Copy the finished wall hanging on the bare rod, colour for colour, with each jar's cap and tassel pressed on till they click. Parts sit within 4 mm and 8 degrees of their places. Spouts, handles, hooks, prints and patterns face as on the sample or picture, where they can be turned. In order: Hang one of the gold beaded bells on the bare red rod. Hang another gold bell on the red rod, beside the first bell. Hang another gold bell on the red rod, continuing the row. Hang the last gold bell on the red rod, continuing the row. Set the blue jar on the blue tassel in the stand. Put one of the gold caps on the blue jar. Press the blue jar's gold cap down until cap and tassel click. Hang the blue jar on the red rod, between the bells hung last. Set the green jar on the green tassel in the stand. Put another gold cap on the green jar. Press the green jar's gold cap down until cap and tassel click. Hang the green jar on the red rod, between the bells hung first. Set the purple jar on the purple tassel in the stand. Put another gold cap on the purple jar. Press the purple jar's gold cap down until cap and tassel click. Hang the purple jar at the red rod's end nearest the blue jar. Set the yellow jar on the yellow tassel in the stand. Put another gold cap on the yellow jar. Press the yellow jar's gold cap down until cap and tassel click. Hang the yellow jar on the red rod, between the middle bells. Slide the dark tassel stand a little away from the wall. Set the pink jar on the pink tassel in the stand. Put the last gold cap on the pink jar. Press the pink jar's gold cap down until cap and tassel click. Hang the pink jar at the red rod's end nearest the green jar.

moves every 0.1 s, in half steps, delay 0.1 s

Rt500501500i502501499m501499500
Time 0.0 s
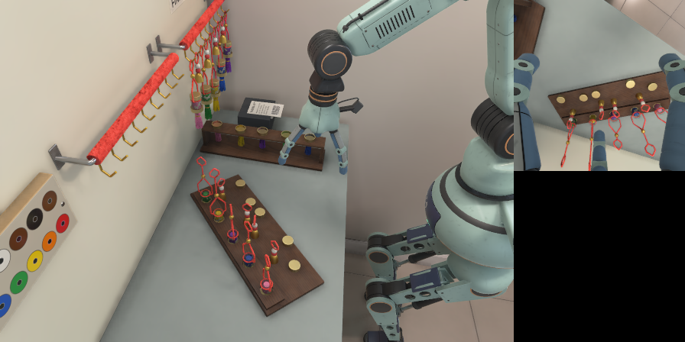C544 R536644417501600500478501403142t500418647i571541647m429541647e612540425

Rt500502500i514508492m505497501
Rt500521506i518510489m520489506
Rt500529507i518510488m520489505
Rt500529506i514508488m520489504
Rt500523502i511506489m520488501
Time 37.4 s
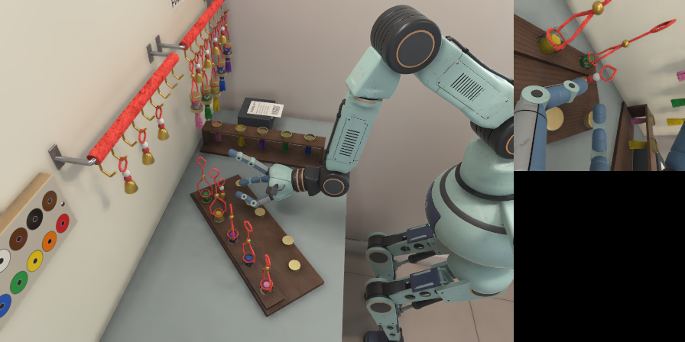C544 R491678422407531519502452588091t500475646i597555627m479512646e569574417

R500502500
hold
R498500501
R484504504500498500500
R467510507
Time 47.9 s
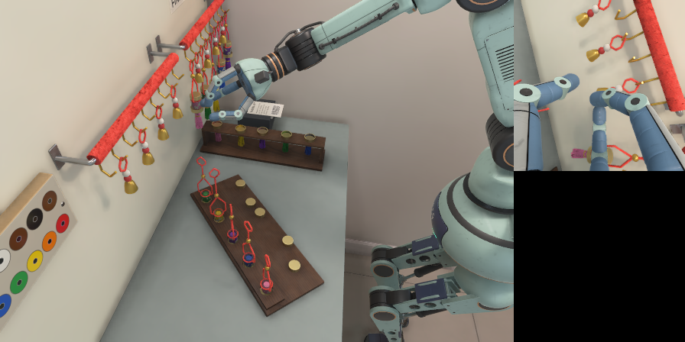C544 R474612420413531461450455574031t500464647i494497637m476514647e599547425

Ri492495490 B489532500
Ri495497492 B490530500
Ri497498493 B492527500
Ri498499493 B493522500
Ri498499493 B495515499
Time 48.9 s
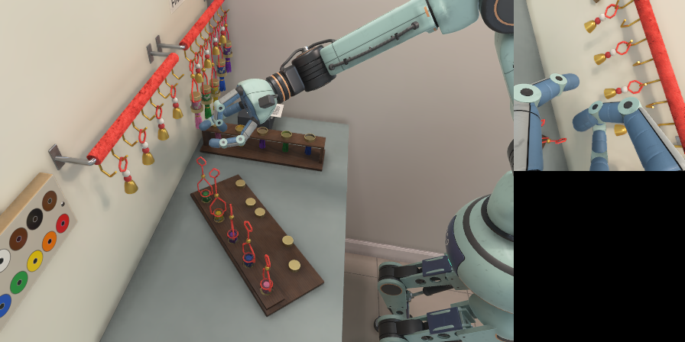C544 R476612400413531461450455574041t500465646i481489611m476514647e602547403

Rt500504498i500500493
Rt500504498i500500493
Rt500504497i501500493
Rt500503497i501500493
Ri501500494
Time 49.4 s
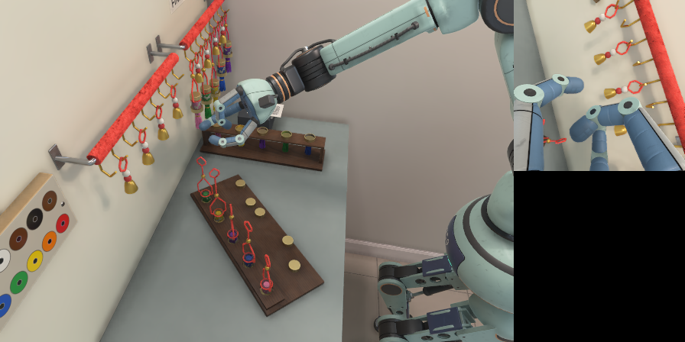C544 R476612400413531461450455574036t500471642i481489600m476514647e601547403

Rt500501498
R504506500t500501499
R511518499502496499500
R522538495503492501500
R536564492504490500500
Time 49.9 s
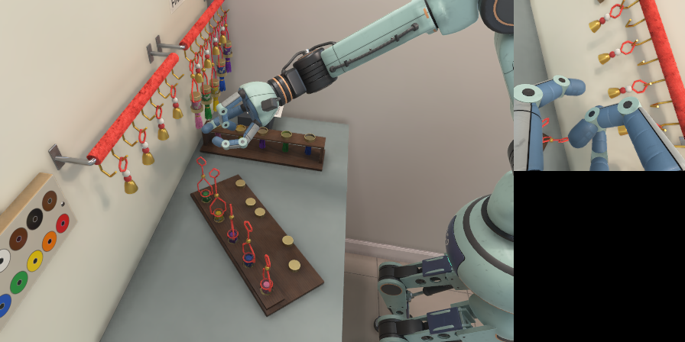C544 R478615399414531459449454573034t500473640i482489596m476514647e601547403

R546582489506486499500
R549592485507484501500
R546596484507482501500
R544598481506482499500
R541598475508482498500
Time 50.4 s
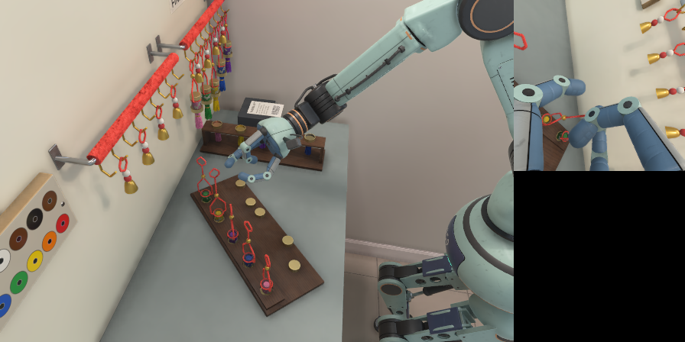C544 R490638395420533450440450562034t500473640i482489596m476514647e596551406

R536596474509482500500
R532598471507482501500
R528598469507482501500
R525596466508482498500
R522594465508484498500
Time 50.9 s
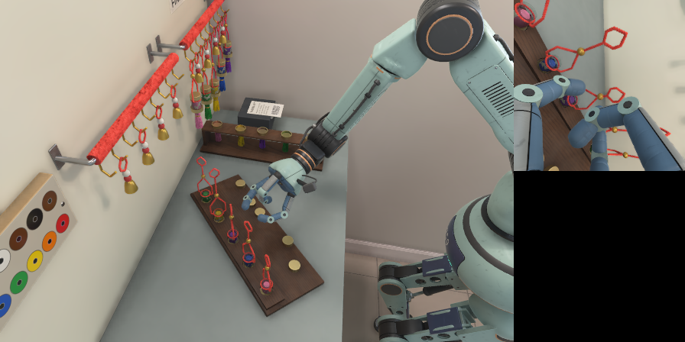C544 R500665387430537440431446548034t500473640i482489596m476514647e584563411

R518582470506486499500
R511556478504490500500
R507532487503494501500
hold
hold
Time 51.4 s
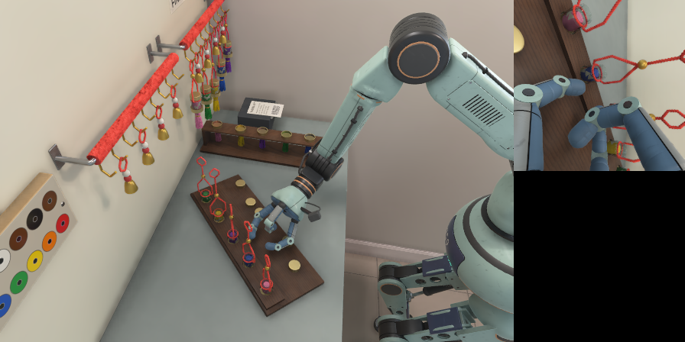C544 R504681381436540435426444538034t500473640i482489596m476514647e575575412

R500500500
hold
R496502493t500500499
R488506482
R478512469
R474514460t500501499
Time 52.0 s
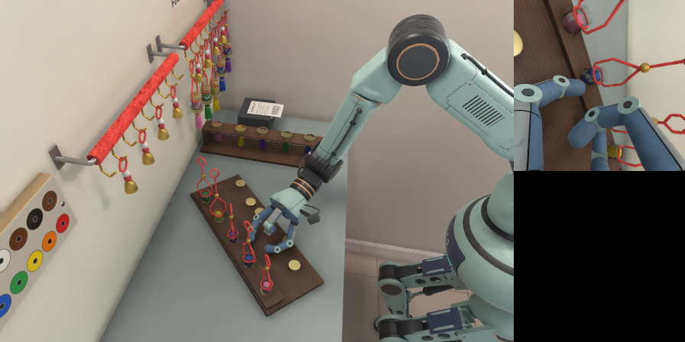C544 R503682379436540435426444538034t500473639i482489596m476514647e574576410

R476512461t500501499
R482508467t500501499
R487504480t500501499
hold
Rt500501499
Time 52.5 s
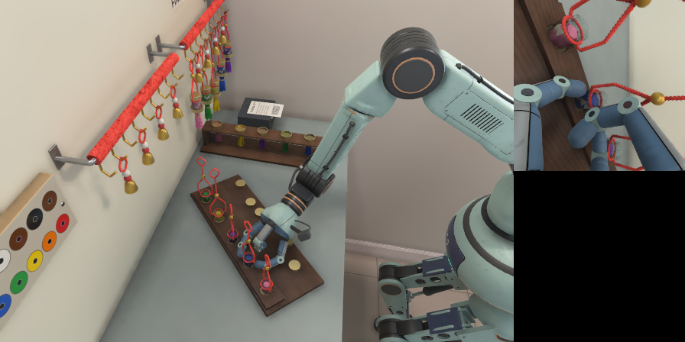C544 R497685370436540435426444538033t500474638i482489596m476514647e570579405

R500500500t500500499
Rt500500499
Rt500505499m504498500
Rm504498501
Rm504498501
Rm505497500
Rt500503499m505496499
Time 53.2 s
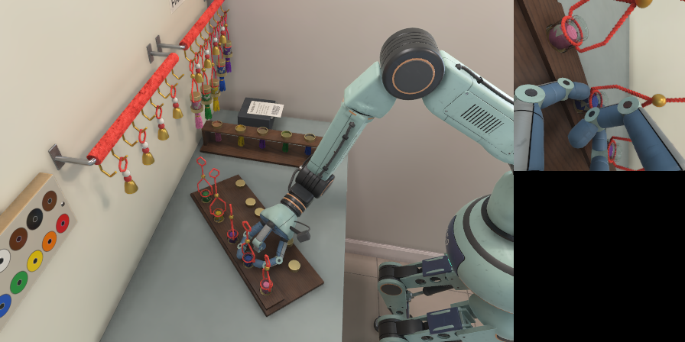C544 R497685369436540435426444538028t500479636i482489596m478513648e570579405

Rt500503498m505496499
hold
Rt500503498
Rt500503498m504495498
hold
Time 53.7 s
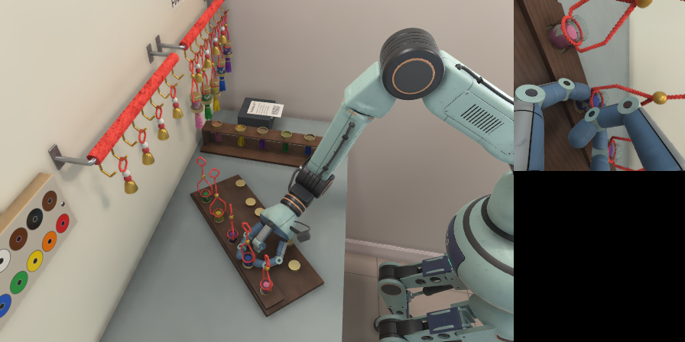C544 R497685369436540435426444538027t500480636i482489596m480513649e570579405

hold
R500486500
R501472502
R506460511
R514454522499504498500
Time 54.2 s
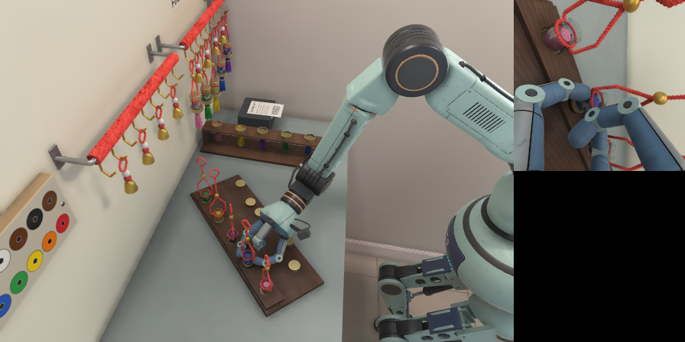C544 R497682370436540435426444538027t500480636i482489596m480513649e572577405

R525460541499510498500
R538472561500514500500
R546482580500518500500
R549486585500518500500
R552486588500520500500
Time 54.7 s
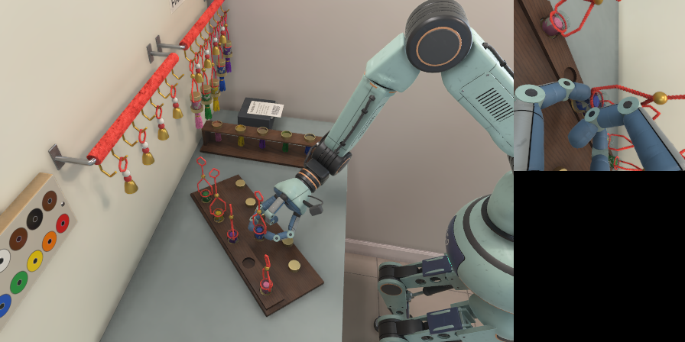C544 R505672383430540442430445546027t500480636i482489596m480513649e580567410

R553488589500520500500
R552488588498520501500
R553488589498520501500
R551486589500520500500
R551486589500520500500
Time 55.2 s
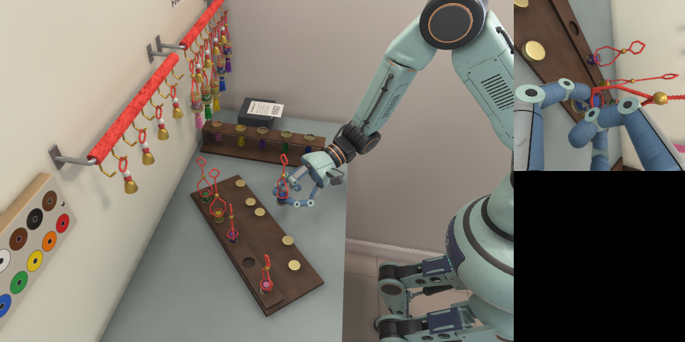C544 R519669408420540456441445559027t500480636i482489596m480513649e590561420

R552488588500520500500
R552488588500520500500
R551486589500520500500
R550488587500520500500
R552488588500520500500
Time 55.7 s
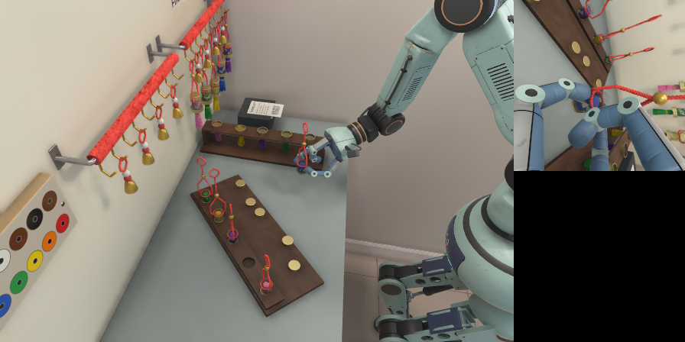C544 R533665433413539472453445569027t500480636i482489596m480513649e600557428

R553486589500520500500
R551486589500520500500
R551488589500520500500
R549488582499520498500
R545488578500518500500
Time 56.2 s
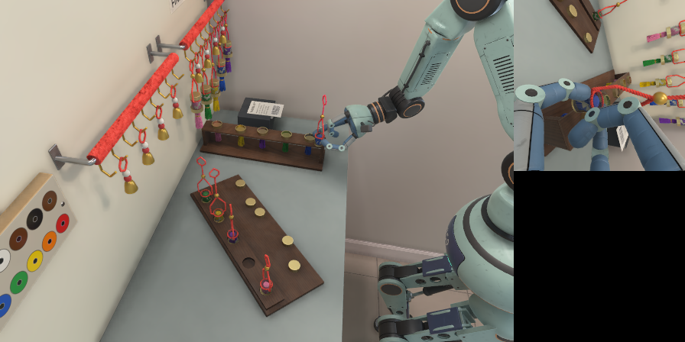C544 R547661458409539488467445577027t500480636i482489596m480513649e611555436

R534490559500514500500
R520496537500510500500
R509498516
hold
hold
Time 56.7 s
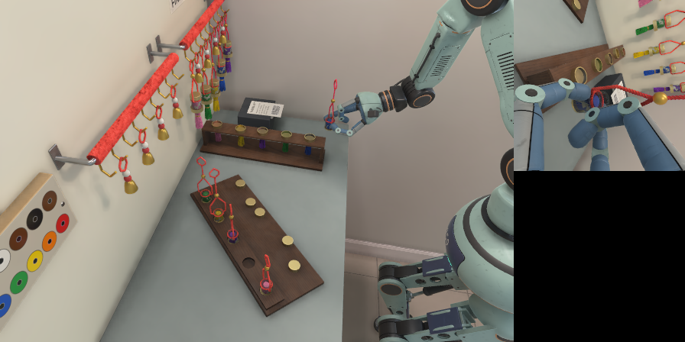C544 R555659472408539498475446580027t500480636i482489596m480513649e616554439

R500500500
R497500499
R485502497
R472506495
R459510491501500502500
R449512489
R453514489
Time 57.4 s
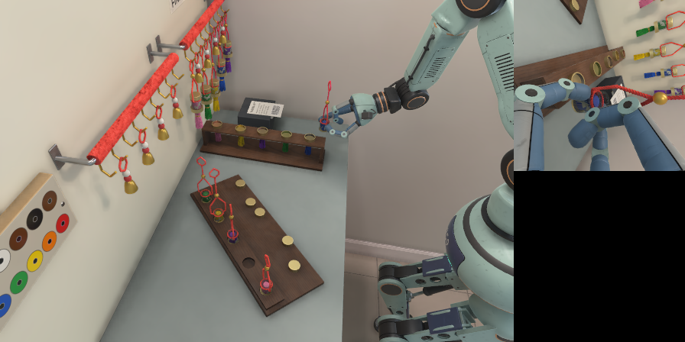C544 R550661471408539498476445580027t500480636i482489596m480513649e613556439

R461514491
R477516496
R492518498501500502500
R497518499
R500514500
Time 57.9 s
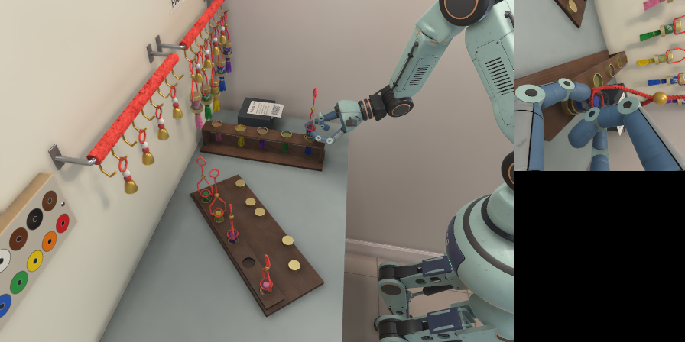C544 R541665469408538499476445580027t500480636i482489596m480513649e607560439

R500508500
R500504500
hold
hold
Rt500497502m497501500
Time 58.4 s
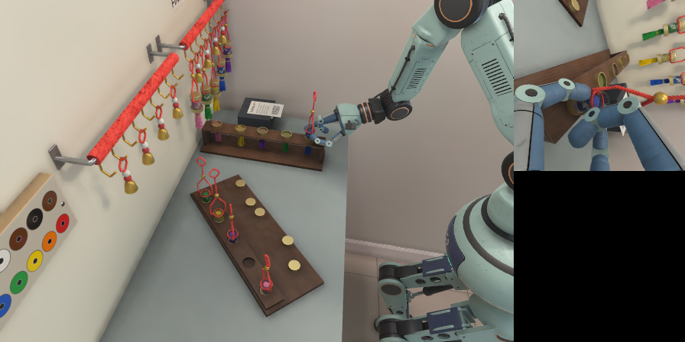C544 R541667469407538499476444580027t500480635i482489596m480513648e606561441

Rt500494502m496500499
R500500500t500493501m495499499
Rt500497501m495500499
Rt500501500m498501499
Rm500501499
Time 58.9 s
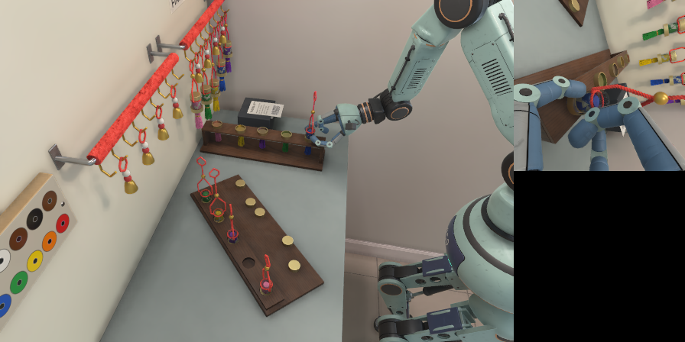C544 R541667469408538499476444580033t500474637i482489596m476513647e606561441

Rt500502500
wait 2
R515498503
R531496506
R542492507
R548490504501500497500
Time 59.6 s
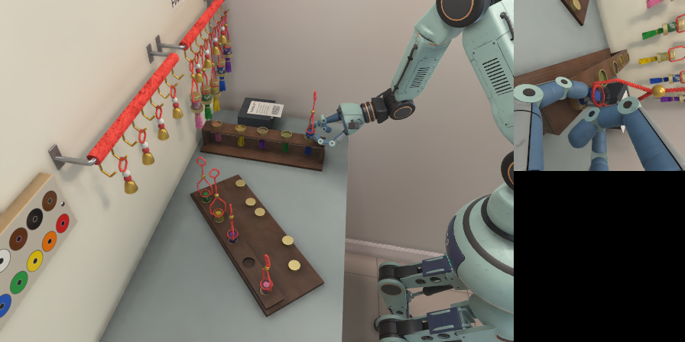C544 R544666469407538499476444580032t500477637i482489596m476514647e608561441

R535482493500500496500
R517472477500502496500
R499456453501502490500
R489442433502502487500
R486432424502502487500
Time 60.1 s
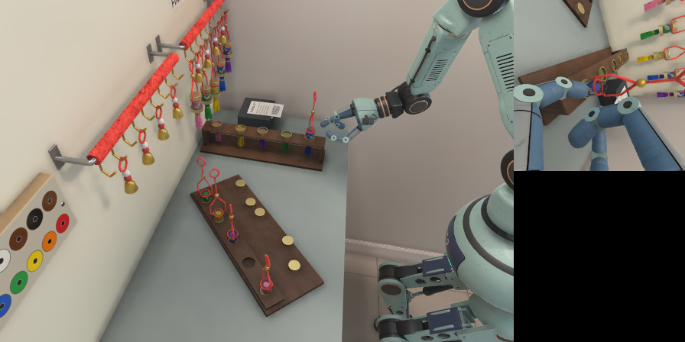C544 R551660465409542500474445580032t500477637i482489596m476514647e614552433

R487430421501502486500
R487430421501502486500
R486430419501502486500
R484436416501502486500
R482446412501502486500
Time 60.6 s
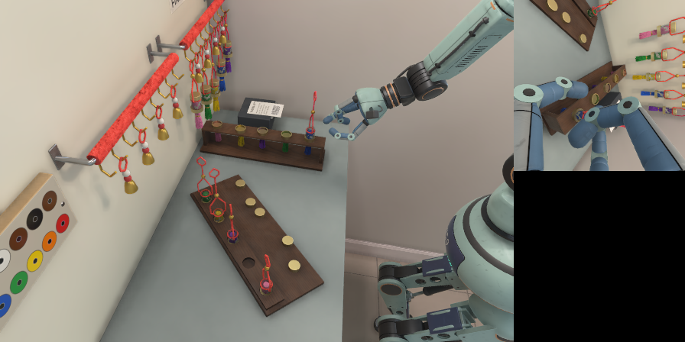C544 R548641443416554503469447579032t500477637i482489596m476514647e628536400

R480460404502504483500
R481478403501504481500
R482498412500502484500
R483514423502502487500
R485522435501502490500
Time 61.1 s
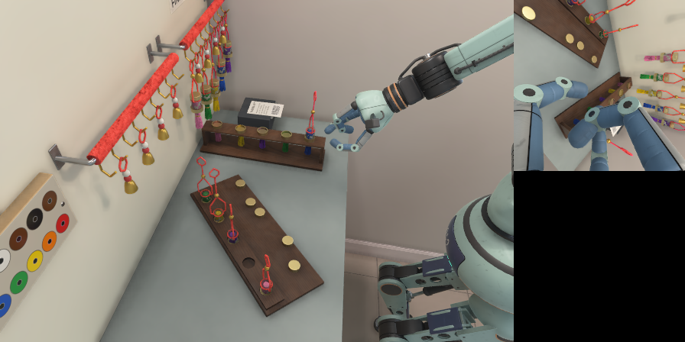C544 R543633418425566508464450579032t500477637i482489596m476514647e648533387

R492526452500500491500
R493524467499500494500
R495522473500502496500
R495522473
R494522472503502496500
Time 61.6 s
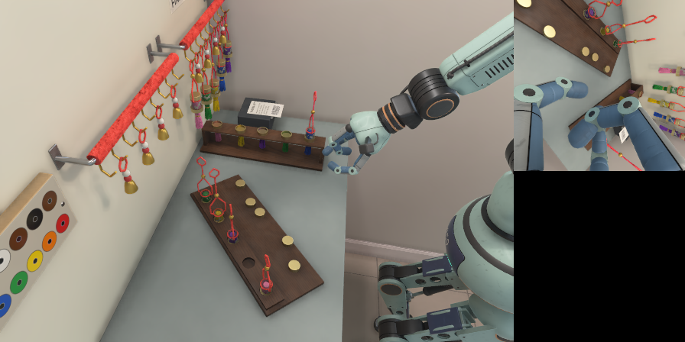C544 R541639406431571509461453579032t500477637i482489596m476514647e646533391

R495522471502502495500
R493540458501502493500
R489562442501502490500
R486578432502502487500
R487580430501502486500
